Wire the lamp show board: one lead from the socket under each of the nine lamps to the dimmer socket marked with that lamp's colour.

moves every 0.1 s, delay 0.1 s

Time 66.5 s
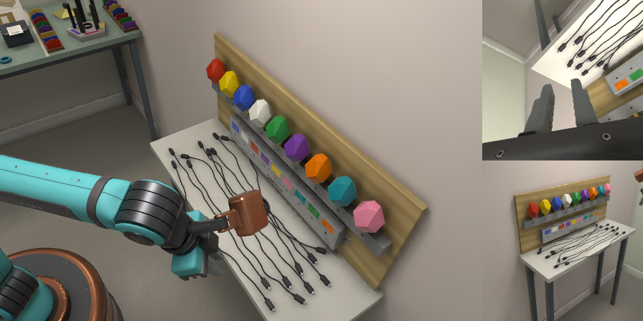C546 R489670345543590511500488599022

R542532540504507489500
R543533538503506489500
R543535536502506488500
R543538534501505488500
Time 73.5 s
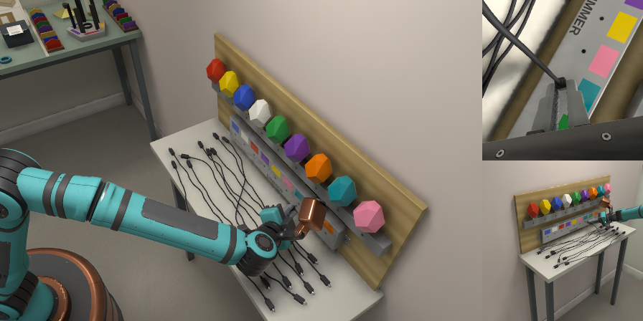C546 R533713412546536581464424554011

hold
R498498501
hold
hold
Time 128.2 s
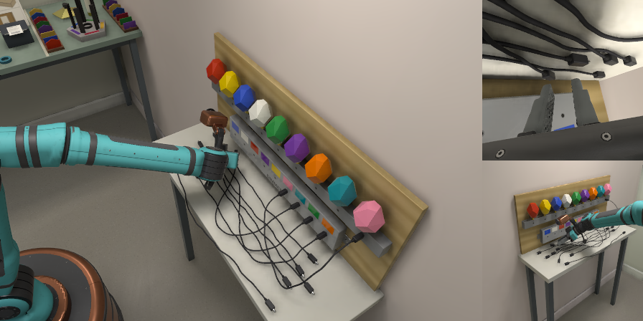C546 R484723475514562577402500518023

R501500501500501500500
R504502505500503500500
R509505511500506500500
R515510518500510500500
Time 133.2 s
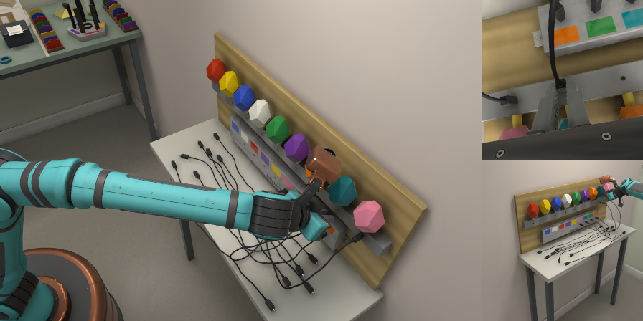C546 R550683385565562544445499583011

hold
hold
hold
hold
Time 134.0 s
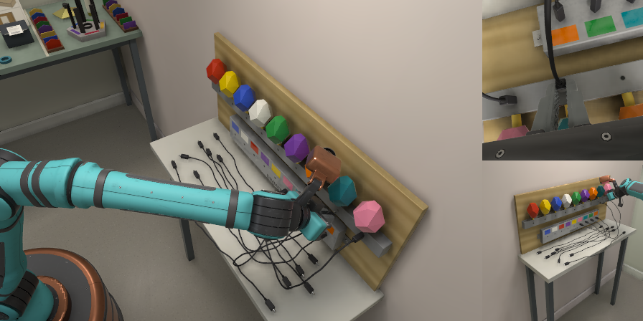C546 R550683386565562544445500583011

hold
R500497502498500501500
R502497503497501503500
R504497504
R505498505
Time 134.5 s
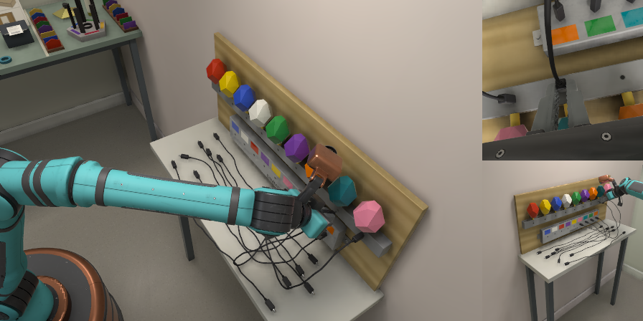C546 R550682386564564542445500584011

R506499505500500500500
R507498506
R509499508
R512501509501500498500
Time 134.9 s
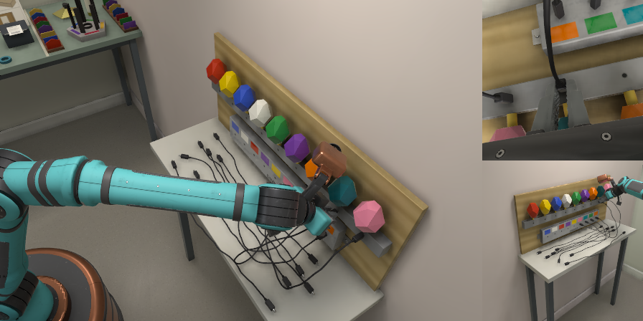C546 R552682387563565542445500584011

R511501508
R509501507
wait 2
R503500503
R499500501500500499500
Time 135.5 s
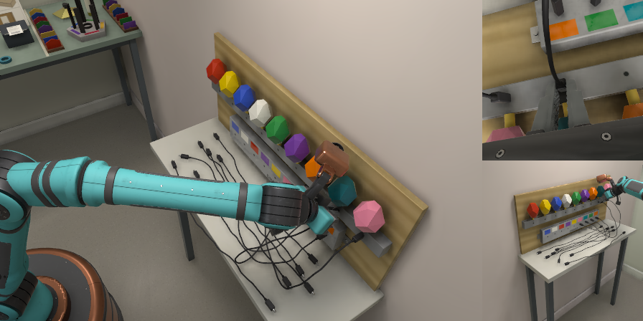C546 R553682388563565542445500583011

R499499501
R499499501500500500511
hold
hold
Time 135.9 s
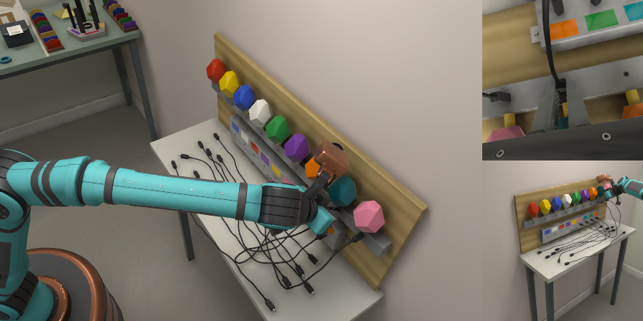C546 R553682388564565542445500583011

hold
hold
hold
R497497501
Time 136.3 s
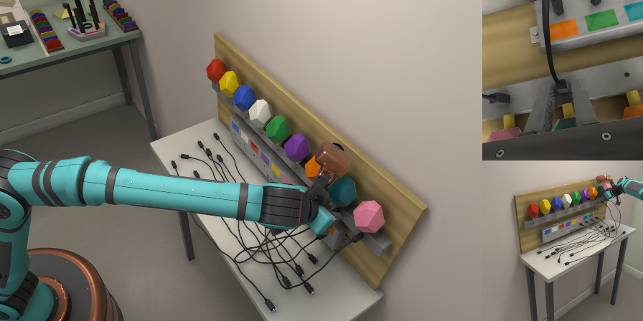C546 R554683388563565542445500583022

R495496499
R490493496
R482489492500498499500
R475486491500496499500
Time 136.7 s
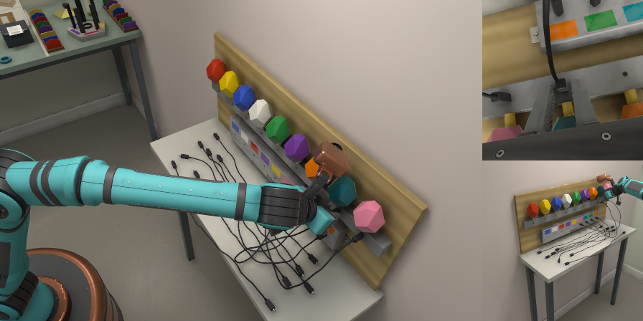C546 R552682388563565542445500583022

R468489496500491500500
R464494505500486500500
R459501519500482500500
R456506530500479500500
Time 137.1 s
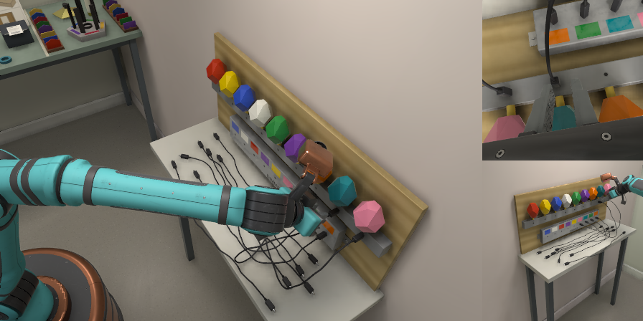C546 R543678386560564548437500578022

R454510539500477500500
R454514543501477500500
R455518545501477500500
R455520545501477500500
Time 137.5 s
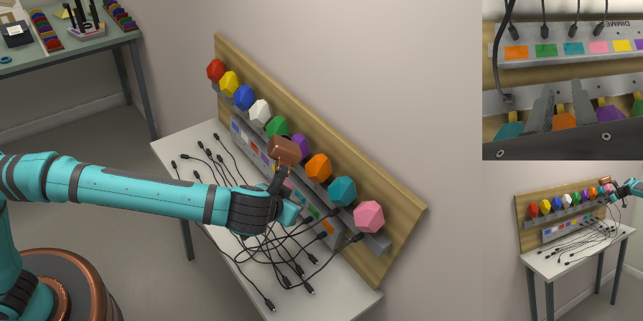C546 R527682397546564562420501560022

R455523544501476501500
R456524543501476501500
R456525542500477501500
R457526542500477500500
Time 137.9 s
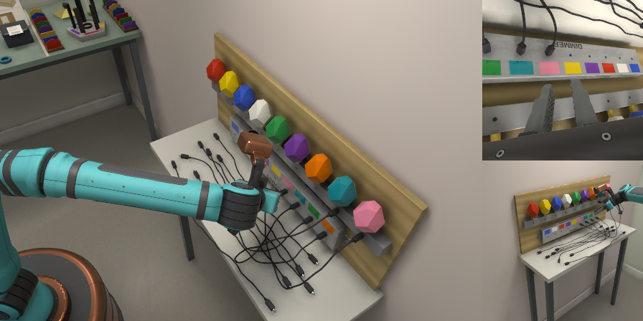C546 R512690412528563572406500535022

R457527542500477500500
R457528541501476501500
R457528540501476501500
R457528539501476501500
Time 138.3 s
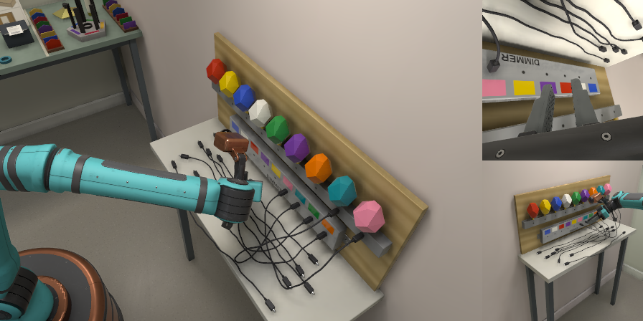C546 R497699426507563577400501509022

R456527539500477501500
R456526539500477501500
R454526539500477501500
R454525539501477501500
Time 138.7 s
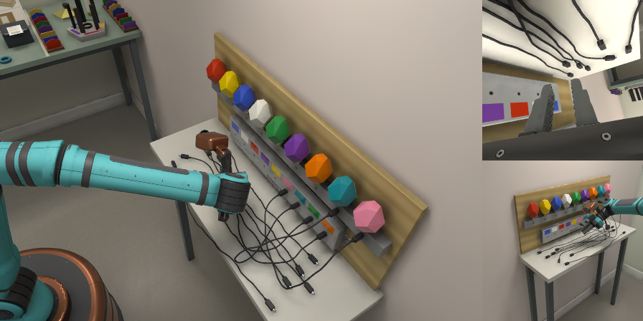C546 R482709439486562577402500481022

R455523537500477501500
R458521533500479501500
R466516526500483501500
R475511518500488500500
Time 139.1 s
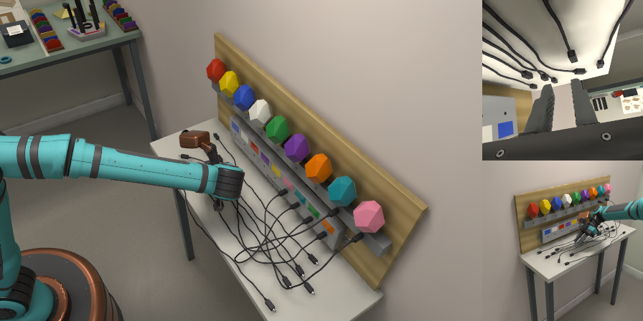C546 R467717452465562570410500456022

R486505510
R494501505500497500500
hold
hold
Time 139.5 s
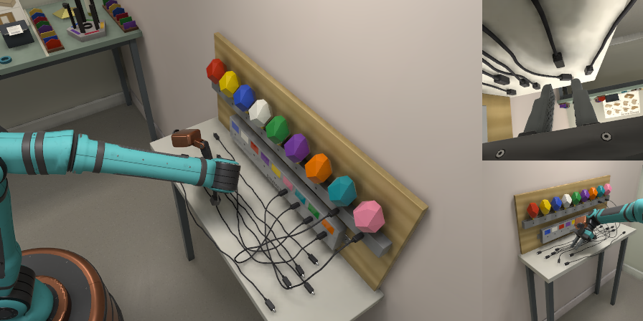C546 R460720457458562566415500447022

R499499499
R499499499
hold
R500499499
R500499498
hold
